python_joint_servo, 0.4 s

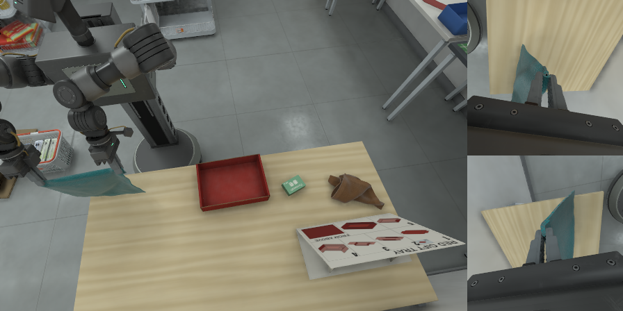R joints 133 26 -114 116 -69 12 88, 529 -188 286, 36 0 -93, -93 0 -36, 5. L joints 131 10 -110 109 -68 14 98, 527 77 286, 36 0 -93, 93 1 36, 11. Torso joints 681. Base. Camera 904 444 995, -45 5 -89, 16 99 -2
right.servo_j([2.326, 0.455, -1.998, 2.033, -1.199, 0.203, 1.537])
right.gripper.move(0.005)
left.servo_j([2.292, 0.180, -1.925, 1.898, -1.191, 0.237, 1.713])
left.gripper.move(0.011)
torso.move(0.681)
base.move(0.000, 0.000, 0.000)

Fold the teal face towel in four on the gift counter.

right.servo_j([2.338, 0.463, -1.991, 2.041, -1.207, 0.205, 1.538])
left.servo_j([2.304, 0.178, -1.915, 1.897, -1.197, 0.245, 1.711])
left.gripper.move(0.006)
